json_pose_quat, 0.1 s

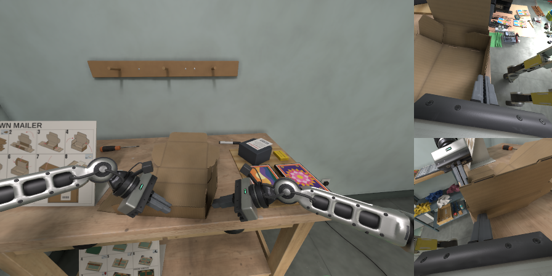R 429 -61 936, 24 84 -49, 96 -28 0, 0. L 426 92 938, -2 -68 -73, -98 14 -10, 3. Base. Camera 130 -8 1330, 88 -7 -47, -8 -100 0
{"right": {"position": [0.429, -0.061, 0.936], "rotation": [0.303, -0.688, -0.519, -0.406], "gripper": 0.000}, "left": {"position": [0.426, 0.092, 0.938], "rotation": [0.244, 0.595, -0.716, 0.273], "gripper": 0.003}, "base": [0.000, 0.000, 0.000]}

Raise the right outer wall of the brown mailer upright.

{"right": {"position": [0.430, -0.061, 0.936], "rotation": [0.304, -0.688, -0.519, -0.406]}, "left": {"position": [0.426, 0.090, 0.933], "rotation": [0.273, 0.602, -0.715, 0.229], "gripper": 0.000}}
